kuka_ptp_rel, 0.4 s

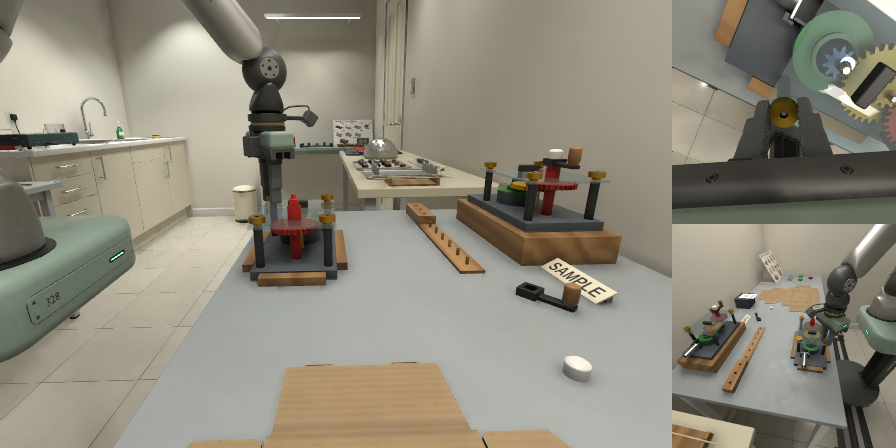R joints -66 24 -32 122 20 39 -12, 366 262 896, -1 0 -100, 54 -84 0, 22. Torso joints 492. Base. Camera 451 -409 1029, 5 96 -28, 100 -6 -1

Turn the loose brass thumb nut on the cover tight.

PTP_REL {A1 -10.39, A2 3.91, A3 -12.89, A4 -0.13, A5 9.37, A6 2.70, A7 43.07}
GRIP(16.5)
